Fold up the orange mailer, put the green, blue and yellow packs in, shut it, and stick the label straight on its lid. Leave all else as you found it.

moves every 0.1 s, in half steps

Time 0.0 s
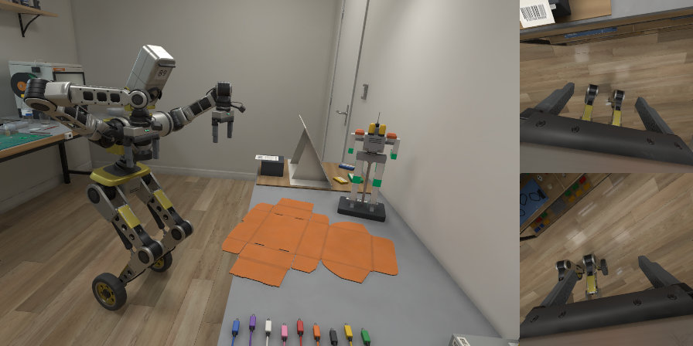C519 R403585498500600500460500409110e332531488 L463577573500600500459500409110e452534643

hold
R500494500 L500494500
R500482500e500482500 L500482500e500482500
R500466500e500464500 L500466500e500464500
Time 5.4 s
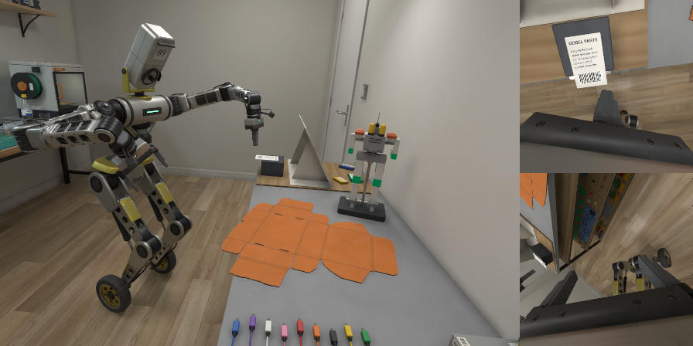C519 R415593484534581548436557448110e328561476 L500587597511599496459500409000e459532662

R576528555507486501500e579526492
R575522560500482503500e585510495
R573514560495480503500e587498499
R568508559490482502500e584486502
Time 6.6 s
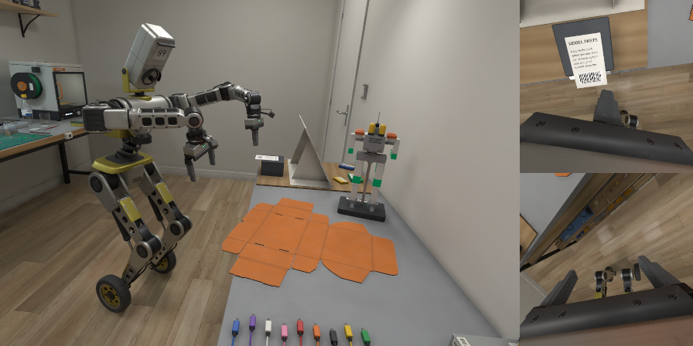C519 R453595512511596526456528415110e377545482 L500587597511599496459500409000e459531662

R525482495473494501500e532450527
R522480492474496500500e528456526
R519478490477498499500e519458524
R515480489480498499500e513460521
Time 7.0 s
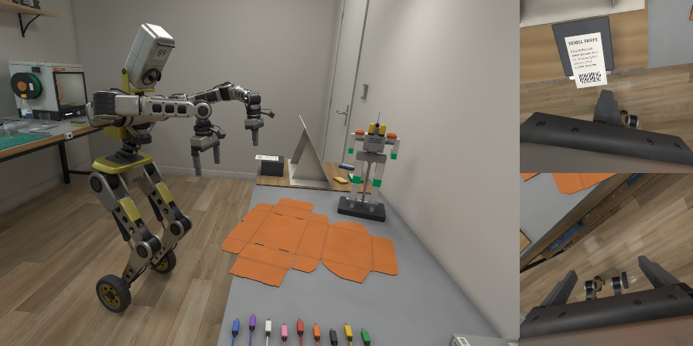C519 R459590510510599505459509409110e383535487 L500587597511599496459500409000e459531662

R513482490483500499500e513470519
R510484490486500499500e509476515
R506488492490500500500e504482511
R503494497493500499500
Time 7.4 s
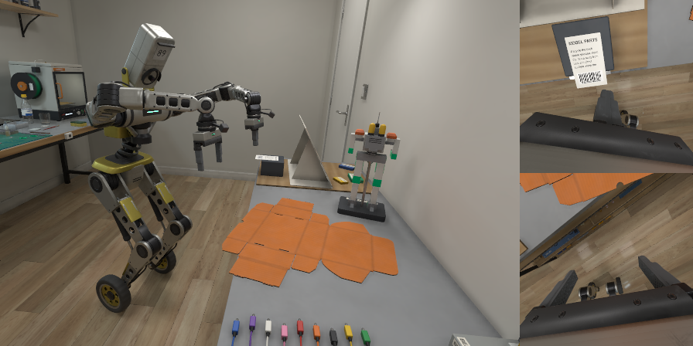C519 R460587508511599496459501409110e385530491 L500587597511599496459500409000e459531662

R501498498
hold
hold
L478500518
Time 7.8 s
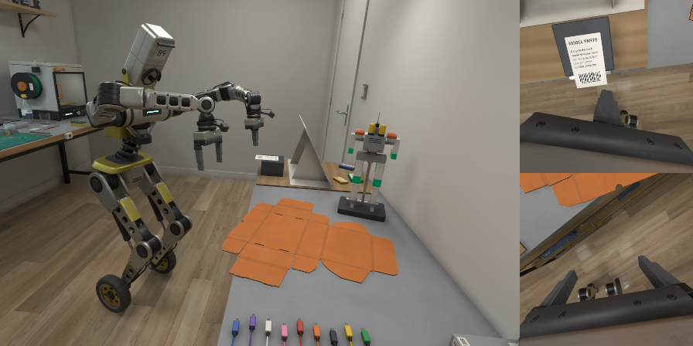C519 R461587507511599495459500409110e385529491 L500587597511599496459500409000e459531662

L457500537
L449498546
L453500541
L472500524
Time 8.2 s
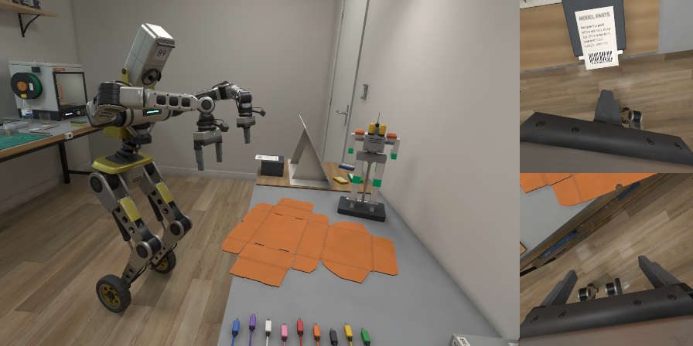C519 R461587508511599495459500409110e385529491 L489587606511599495459500409000e455531674

L491500508
hold
hold
hold
B503500496
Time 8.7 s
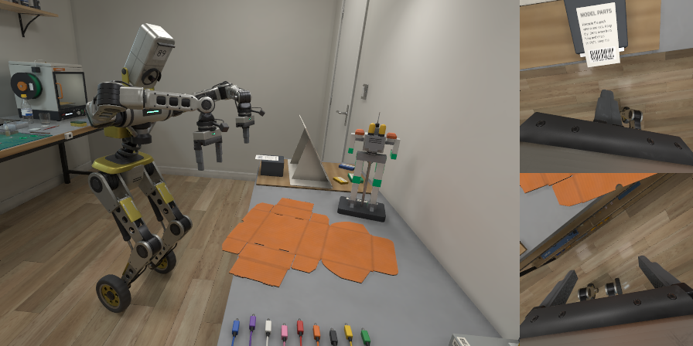C519 R461587508511599495459500409110e385529491 L489587606511599496459500409000e455531675

B509500489
B515500480
B521499472
R498500499 L501500498 B527499465
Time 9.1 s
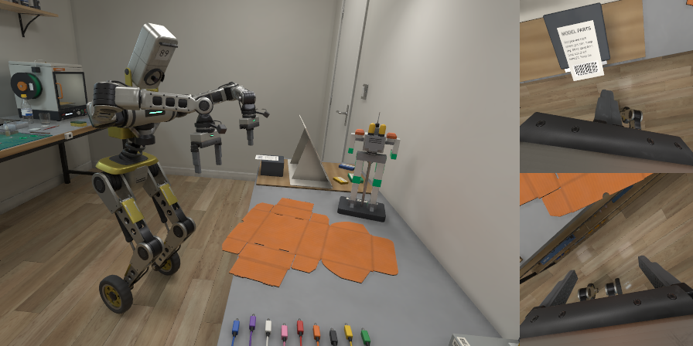C519 R460587497511599494453500412110e384529487 L495587594511599495453500412000e464531667

B532499458
B537499451
L500500497 B542498445
R500502497 B546497439
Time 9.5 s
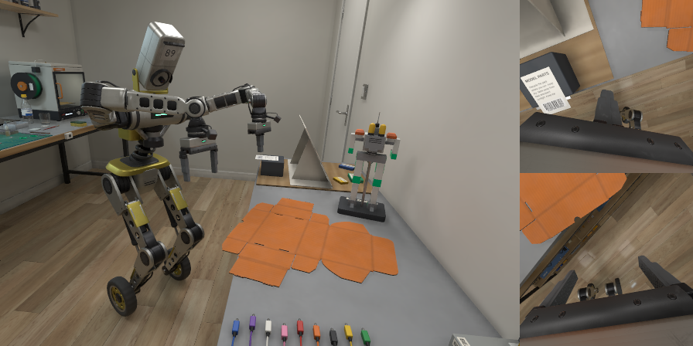C519 R457587474510599492440500420110e381529476 L507587563510599493440500420000e486531642

B550497434
B553496429
R500500500 B556496426
B558496423
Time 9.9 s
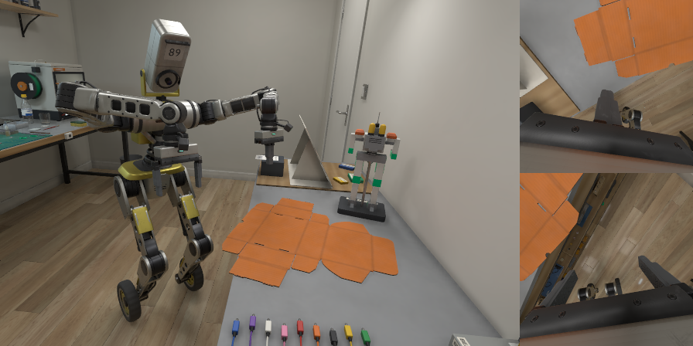C519 R447587442508599490424500436110e373529462 L515587518508599491424500435000e512531601

B559496420
B561495419
L498500499 B561495419
B561495419
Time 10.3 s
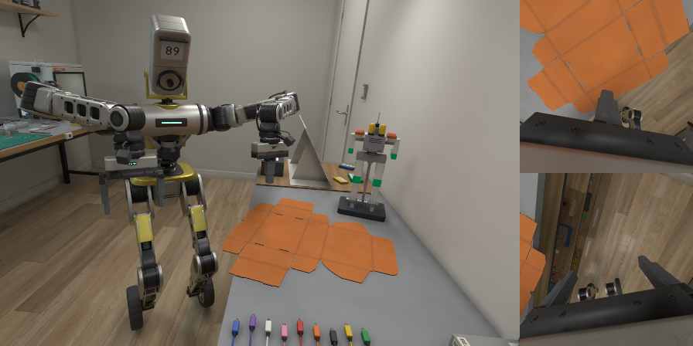C519 R427587410505599489410500456110e360529448 L512587467505599490410500456000e529531549

B560496420
B559496422
B557496424
B555496427
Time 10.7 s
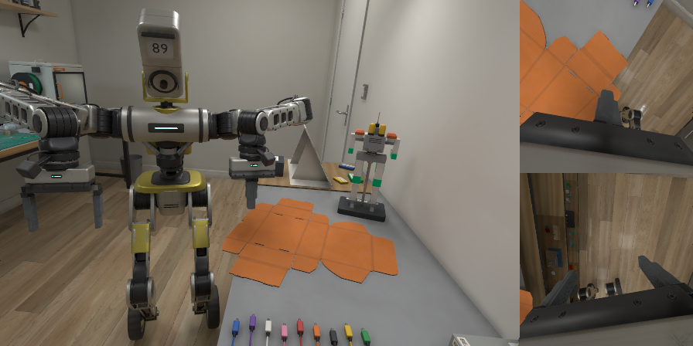C519 R401587385502599488402500479110e345529438 L497587420503599489402500479000e533531495

B551497432
B547497437
B543498442
B539498448
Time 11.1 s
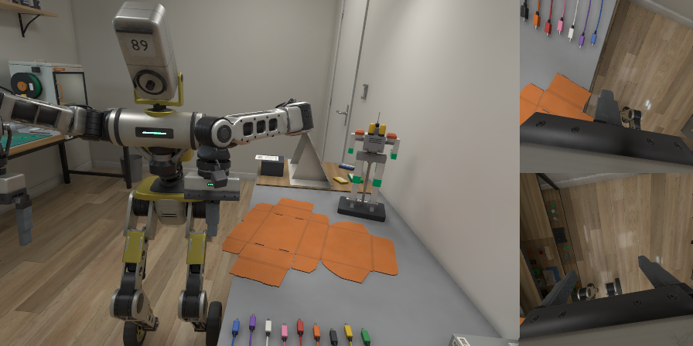C519 R376587371500599488400500498110e331529432 L478587386501599488400501498000e527531451

L502500501499500502500 B534499455
B529499462
B524499469
R502500501 B518499476
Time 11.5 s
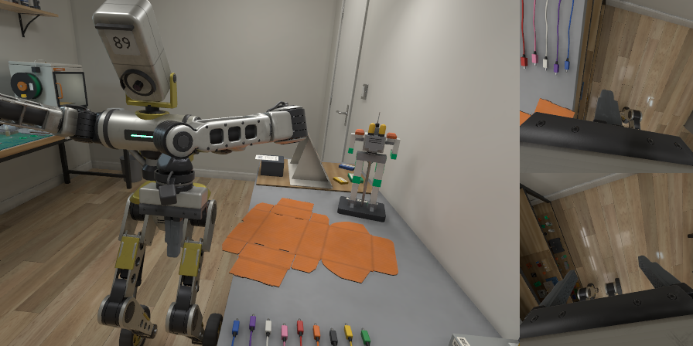C519 R361587364499599488400500509110e322529430 L464587368499599488400500509000e519531425

R503500500 B511500484
L503498503 B505500493
B501500501
B500500509
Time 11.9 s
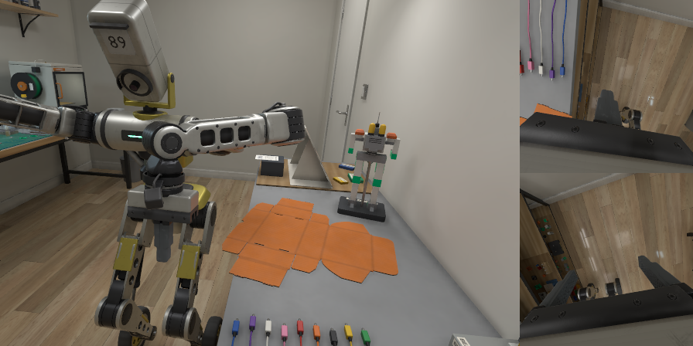C519 R359587363498599488401500511110e320529430 L462587366499599488401500510000e517531420

B500501517
B500500524
R503500500 L502500501 B500500531
L502500501 B500500538
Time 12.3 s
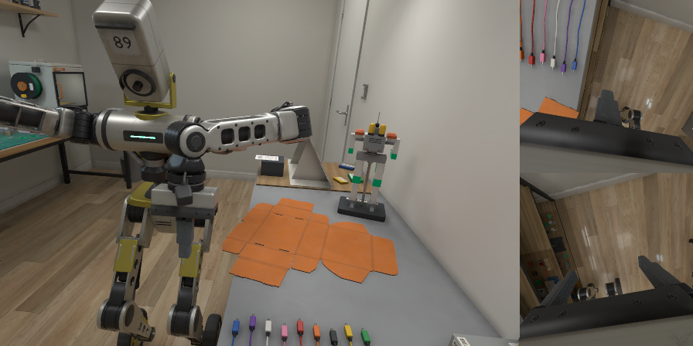C519 R368587359499599488400500504110e325529423 L471587370499599488400500504000e522531427

B500500545
R501500498 B501500552
B501500557
B500500562
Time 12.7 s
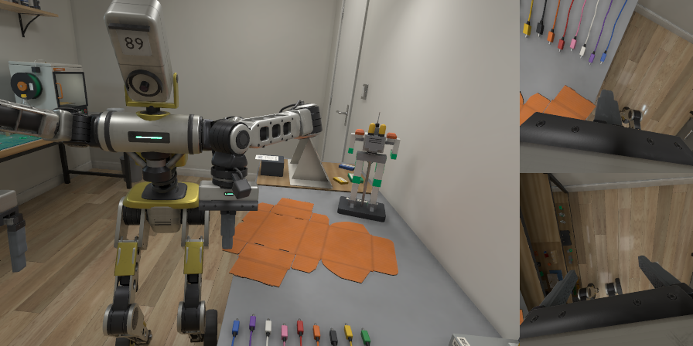C519 R393587352501599488401500486110e337529409 L492587381502599488401500486000e531531444

R502498501 L502500501 B499500567
R502498501500498500500 B500500572
B500500575
B500500578
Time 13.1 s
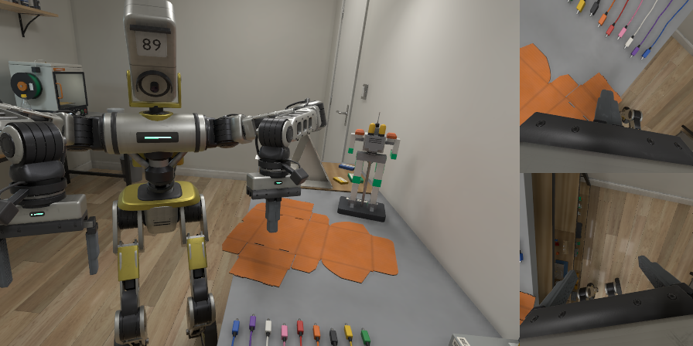C519 R426587350504599489407500463110e358529394 L516587400504599489407500464000e539532470

B500500580
B500500581
B500500582
B500500582
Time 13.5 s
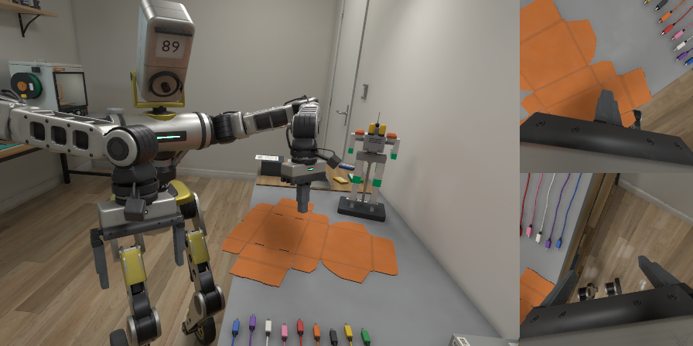C519 R461587357507599490419500441110e384529382 L536587428507599490419500442000e541532501

B500500581
B500500579
B500500577
B500500575
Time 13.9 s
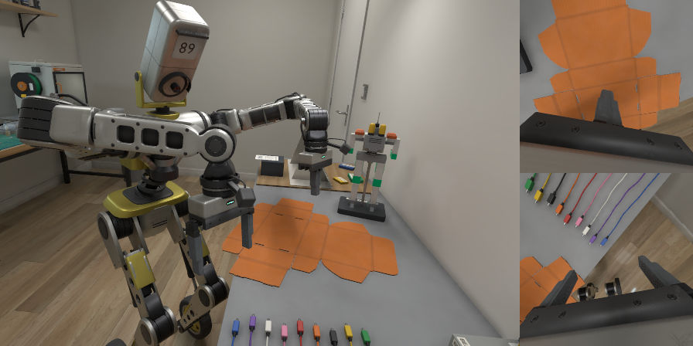C519 R493587371509599492436499424110e413529377 L548587458509599492435500424000e536532531

B500500571
B500500566
B500500561
B500500556
